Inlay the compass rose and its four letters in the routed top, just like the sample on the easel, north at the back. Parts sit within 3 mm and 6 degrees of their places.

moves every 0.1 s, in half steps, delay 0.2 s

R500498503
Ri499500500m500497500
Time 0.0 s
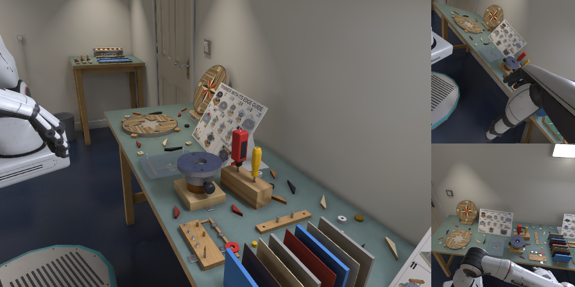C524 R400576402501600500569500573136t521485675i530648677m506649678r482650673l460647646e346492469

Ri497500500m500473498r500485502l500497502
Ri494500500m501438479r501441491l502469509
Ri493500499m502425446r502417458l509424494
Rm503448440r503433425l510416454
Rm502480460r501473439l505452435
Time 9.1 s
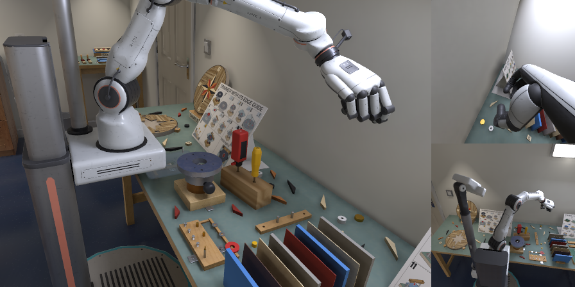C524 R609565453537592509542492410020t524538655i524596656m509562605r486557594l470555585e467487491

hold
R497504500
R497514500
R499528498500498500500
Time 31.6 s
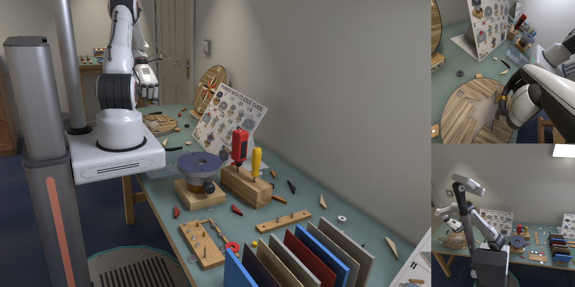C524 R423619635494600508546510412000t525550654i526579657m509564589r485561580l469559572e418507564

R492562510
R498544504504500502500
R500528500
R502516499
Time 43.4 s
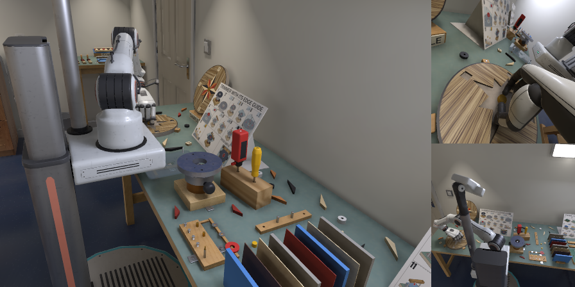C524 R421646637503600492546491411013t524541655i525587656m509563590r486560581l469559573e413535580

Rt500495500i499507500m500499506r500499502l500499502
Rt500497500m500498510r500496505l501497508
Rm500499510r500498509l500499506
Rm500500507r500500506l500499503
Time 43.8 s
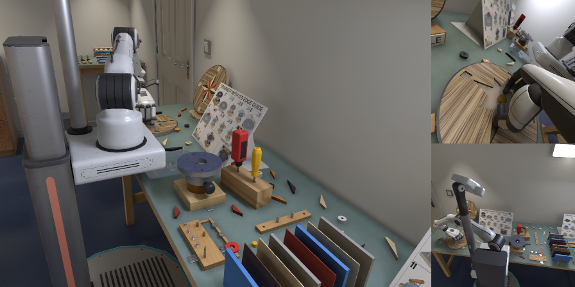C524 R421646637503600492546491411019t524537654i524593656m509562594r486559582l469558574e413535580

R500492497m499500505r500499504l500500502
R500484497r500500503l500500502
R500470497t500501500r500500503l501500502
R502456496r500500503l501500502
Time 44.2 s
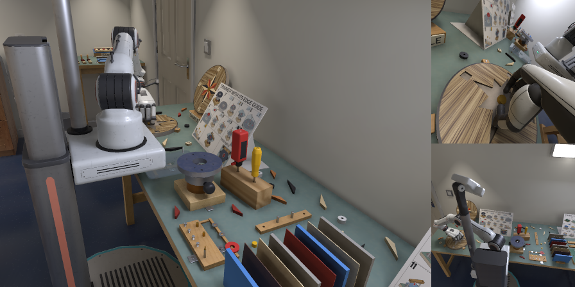C524 R421646637503600492546491411021t524537654i524596656m509561604r486557590l469556580e413534580

R504440488500504500500r500500502l501500502
R508428477500508500500l500500502
R516416460500512500500l500499502
R520410442498516501500
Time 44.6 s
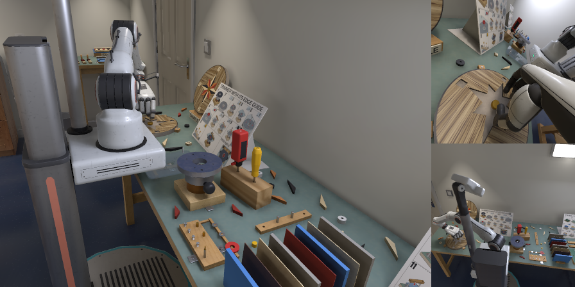C524 R421635636503600492544492411020t524538654i524596656m508561605r486557593l470557583e414528578

R527414423497522502500l501499501
R532418407497528502500
R538430398497532502500
R541440391495534503500
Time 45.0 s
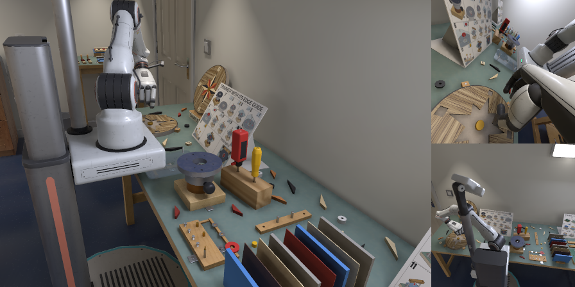C524 R426617622500600493532493405020t524538654i524596656m508561605r486557594l470555585e419510567

R544454389495534503500
R546462385495536503500
R549472382495538503500
R552480383495538503500
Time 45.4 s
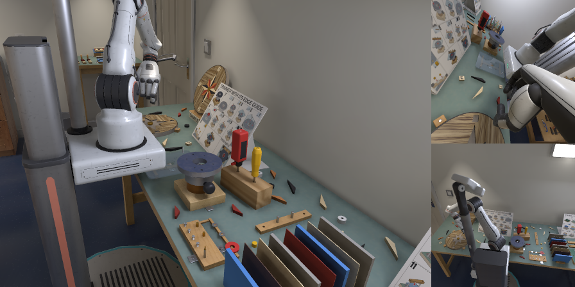C524 R435605599496600493508494401020t524538654i524596656m508561605r486557594l470555585e427493549

R554488382497536502500
R554494382497536502500
R557498382497538502500
R558498384497538502500
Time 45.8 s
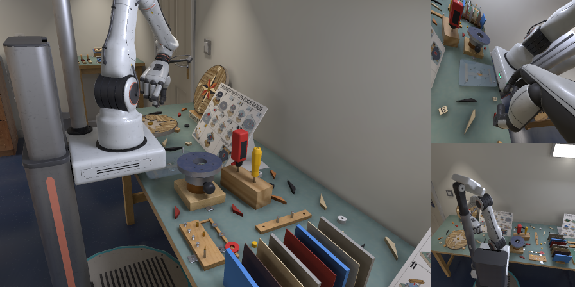C524 R446601574491600495481493402020t524538654i524596656m508561605r486557594l470555585e433483530

R561500382498538504500
R561500384498536504500
R561500389497536502500
R561500392498536501500
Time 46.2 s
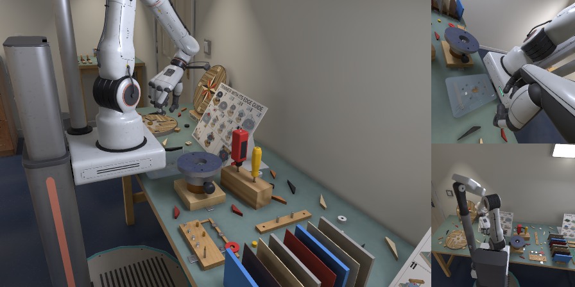C524 R458601550487599499454493411020t524538654i524596656m508561605r486557594l470555585e435478514

R561500396498534501500
R563500398497532500500
R564500396497534500500
R565500398498534501500
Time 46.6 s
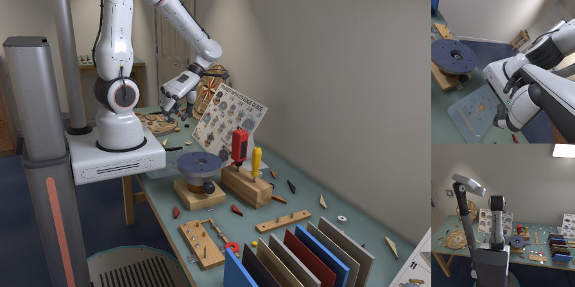C524 R472601528484599504433493426020t524538654i524596656m508561605r486557594l470555585e435477505

R569502396498534501500
R573504395498536501500
R575508394500536500500
R574512397499536498500
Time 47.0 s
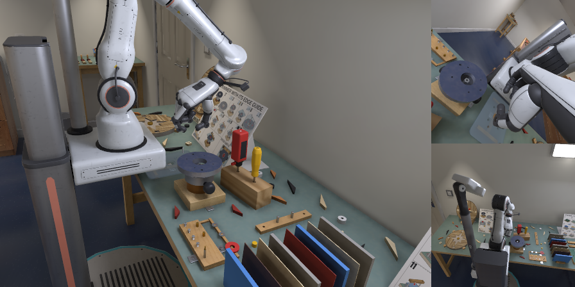C524 R486601506484598510416492447020t524538654i524596656m508561605r486557594l470555585e441478502

R574522397499536498500
R575530401500534500500
R572538408500532500500
R568546413499530498500
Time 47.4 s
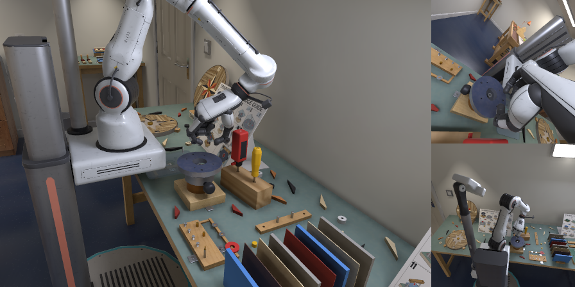C524 R503605485486598516405491471020t524538654i524596656m508561605r486557594l470555585e457482496

R564554421499528496500
R560560429499526496500
R553568436500522497500
R547578442500520497500
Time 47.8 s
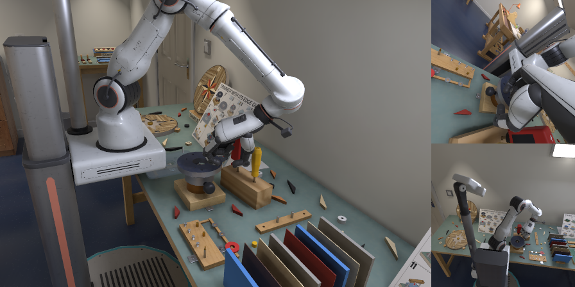C524 R518615468490597520401491493020t524538654i524596656m508561605r486557594l470555585e475492485

R538580456499516496500
R525576470499512496500
R515564482
R508548490498504497500
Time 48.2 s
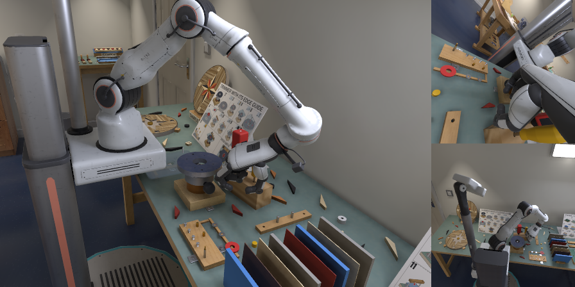C524 R527631457492597522401491507020t524538654i524596656m508561605r486557594l470555585e488506475

R504532495
R500520500
R500510500
hold
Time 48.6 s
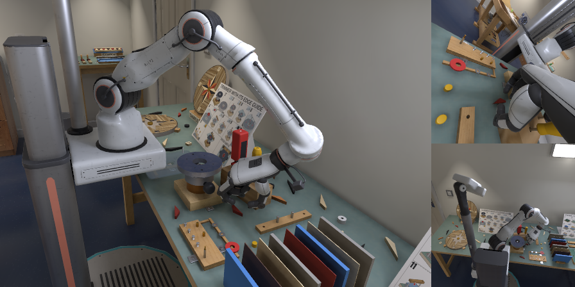C524 R529641455493597522401491509020t524538654i524596656m508561605r486557594l470555585e493513471

hold
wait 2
R497498502
R495498503
hold
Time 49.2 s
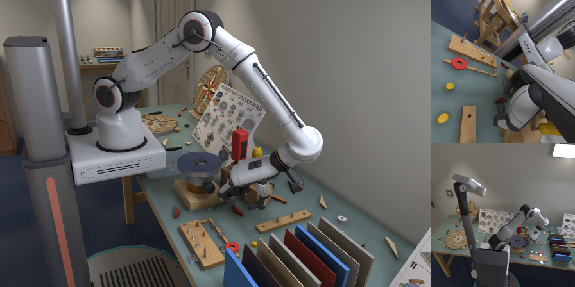C524 R529642455494597522401492509020t524538654i524596656m508561605r486557594l470555585e494514471

hold
R495500503
R489504515502498499500
R483510524502496499500t500503499i500497499m500501499r500500499l500500498
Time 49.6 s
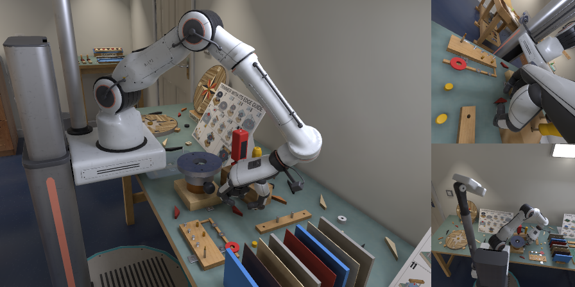C524 R529642455494597521401492509020t524538654i524596656m508561605r486557594l470555585e493513472

R481512525t500502500i500498500m500501501r500500501l500501500
R482512520500498500500t500501500i500499500m500500501r500500501l501500500
R491514511t500502500i500498500m500500498r500501498l500500499
R496516505t500499500i500500501m500500501r499500500l500499500
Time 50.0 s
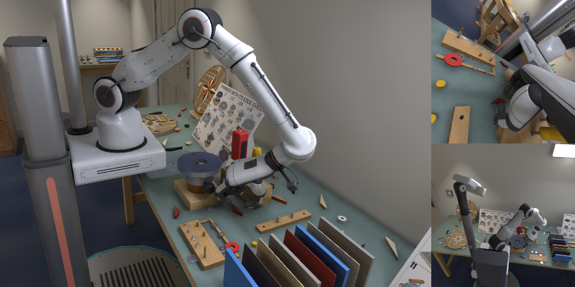C524 R526644459494597522401492507017t524539654i524594656m508562604r486557593l470556584e493512473

R498514501t500501500i500498500m501500500r500500499l500500499
R497508500i500498500m500500502r500500501l500500501
Ri500498499m500501500
Rt500503499i501496498m500500496r500501497l501501498
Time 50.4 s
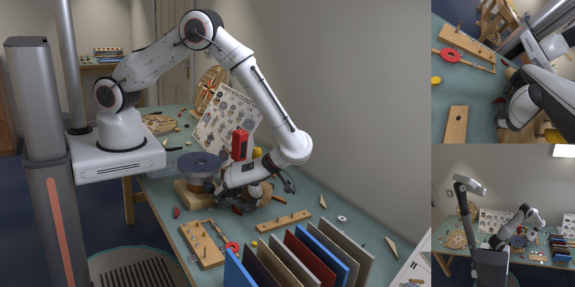C524 R525647461494597522401492507017t524540654i524594657m509561605r486557593l470555584e494513473

Rt499500500i500499500m500500501r500500501l501500500
R498500501t500501500i500498500m500500499r500500499l501500499
Rt500501501i500499501m500500503r500500502l500500502
Rt500504501i500496501r500500501l500500501
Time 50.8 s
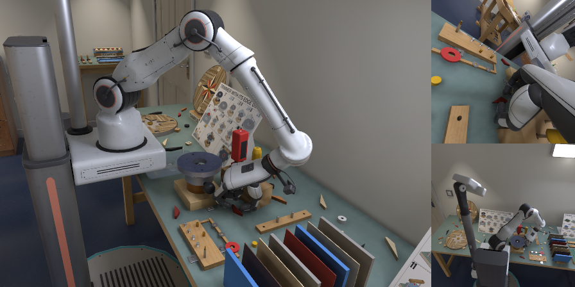C524 R525648461494597522401492507013t524542654i525591655m509561603r486557592l470556583e494513473

Rt500504500i500496500
Rt500504500i500495500
Rt500503500i501495500
Ri501495500
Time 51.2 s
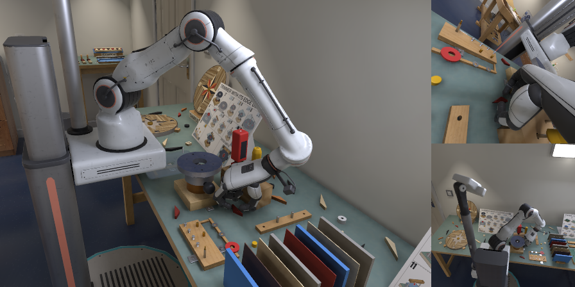C524 R525648461494597522401492507009t524545655i525588657m509561605r486557594l470556585e494514473

Rt500503500i501494500
Rt500503500i500495500
Rt500504500i500495500
Rt500504500i500494500
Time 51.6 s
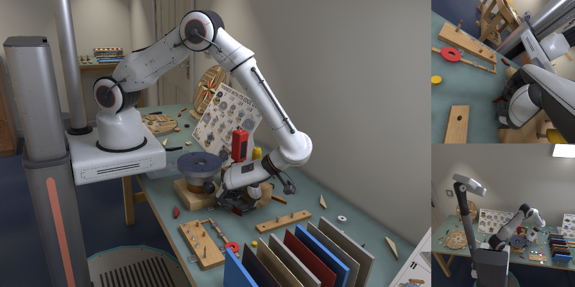C524 R525648461494597522401492507002t524548655i526582657m509561606r486557594l470556585e494514473

Rt500501499i500498499m500501499r500500499
Ri501498498m500500496r500500496l500500497
Rt501501498m500500495l501500496
Rt501504499i501496499m500500495r500500496
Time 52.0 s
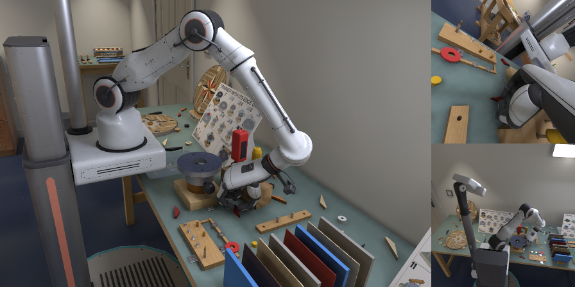C524 R525648461494597522401492507000t524550656i526579658m509561605r486557594l470556585e494513473

Rm500500496r500501496l501501497
hold
hold
Rt500503499i500497499m500500499l500500499
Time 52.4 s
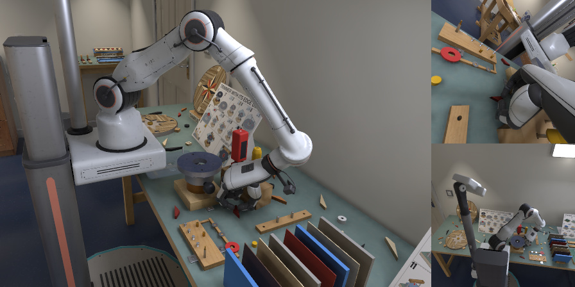C524 R525648461494597522401492507000t524550655i526578657m509562599r486557588l470556580e494513473

Rt500501500i500499500m500501500l500500501
Rt500499500i500501500m500500501r500500501l500500501
Rt500498500i500502500m500500501
Rt500497500i500503500
Rt500497500i500503500
Rt500494499i499509499m500500503r500499502l500499502
Rt500494499i498509499r500500503l500500502
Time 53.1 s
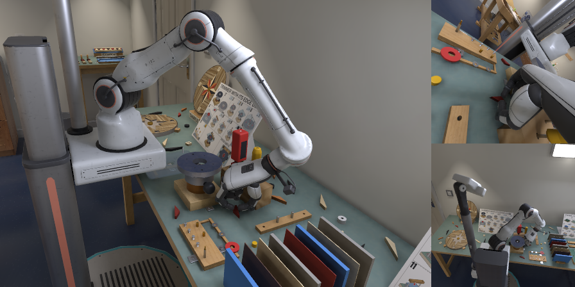C524 R525648461494597522401492507002t524548655i526580658m509562598r486558588l470557580e494514473

Rt500498499m500500505r499500503l500500502
Rr499500503l500500502
Rm499500503r500500503
Rr500500502l501500502
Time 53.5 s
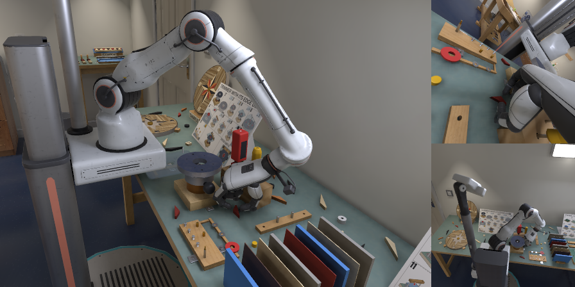C524 R525648461494597522401492507012t524542654i525590657m509562602r486558591l469556582e494514473

R500498500500498500500l501499501
R501498494500494500500l501499501
R500498490500490500500
R500498493500492500500
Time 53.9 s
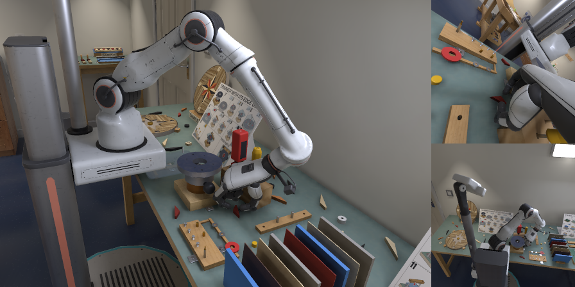C524 R525648460494597522400492506012t524543654i525590657m509562605r486557593l470556584e494514473

hold
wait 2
Rt500505501i500495500
hold
Rt500504500i501494500
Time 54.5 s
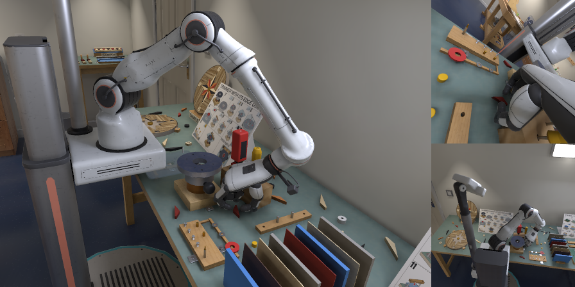C524 R526648459493597522400492501012t524543654i525590657m509562605r486557593l470555584e495514474

Rt500503500i501494500
Ri501494500
Rt500503500i500494500
Rt500503499i500494499
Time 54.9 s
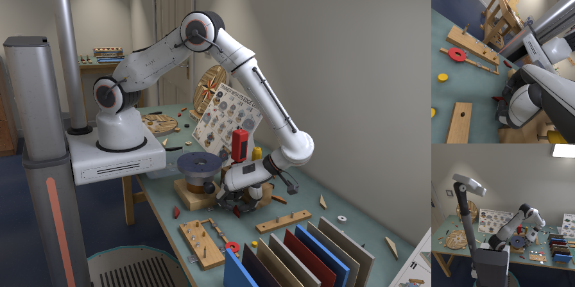C524 R526648459493597522400492501003t524548655i526584657m509561605r486557593l470555584e495514474

Rt500504499i500494499
Rt501501499i501497498
Ri501496497m500501497r500500497l500501497
Rm500500496r500500496
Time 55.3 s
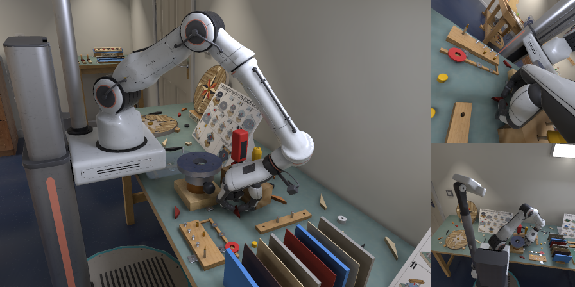C524 R526648459493597522400492502000t524550655i526580658m509561605r486557593l470555584e495514474

Rt500502498i500497498m500500495r500500496l501501496
Ri500498499m500500496r500501496l501501497
hold
hold
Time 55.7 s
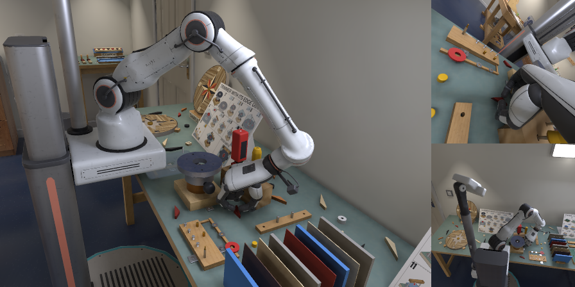C524 R526648459493597522400492502000t525549655i526579657m509562600r486557590l470556581e495514474

R498496501
R498492501t500503499m500500499r500501498l500500499
R498484501
R496476501
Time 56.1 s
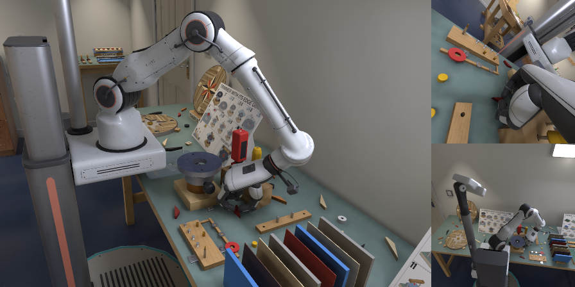C524 R526648459493597522400492502000t524549654i526579657m509562598r486558587l470557579e494514474

R496468501
R497462502
R498452504
R493442507501498502500
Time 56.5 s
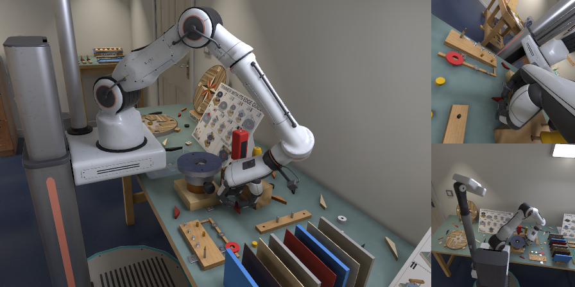C524 R525643459493597522400492501000t524549654i526579657m509562597r486559586l469557578e492511474

R490426510
R486416515498496501500
R477402523498494501500
R466394536501492502500
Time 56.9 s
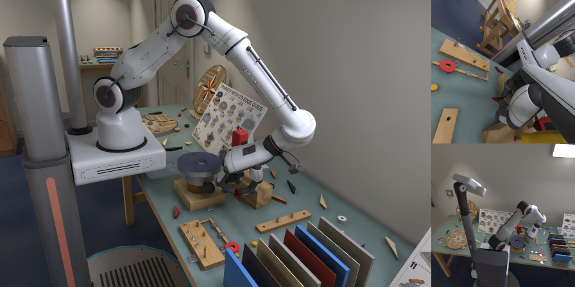C524 R524630460493597522400492501000t524549654i526579657m509562597r486559586l469557578e487504477

R454396549501490502500
R444408563500488503500
R433436581500484503500
R424466594500480503500
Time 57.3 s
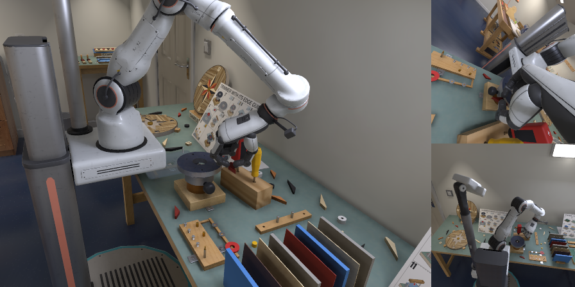C524 R518609467492597521400493495000t524549654i526579657m509562597r486559586l469557578e473491484

R420486602501478504500
R422496601502480503500
R421500604502480503500
R424500604501480502500
